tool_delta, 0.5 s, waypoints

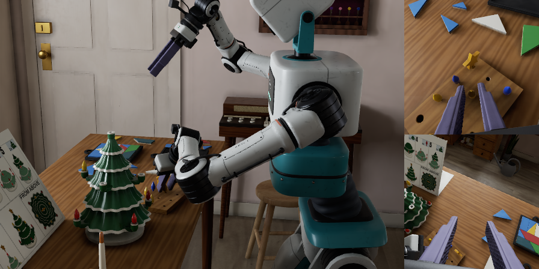R -147 296 1671, -63 77 -12, -19 0 98, 52. L -110 651 1592, -29 78 56, 89 -1 46, 24. Base. Camera 689, 0 29 96, 100 -1 0

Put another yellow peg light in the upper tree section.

R500500500500500500500 L509500489500499502476 B500500500
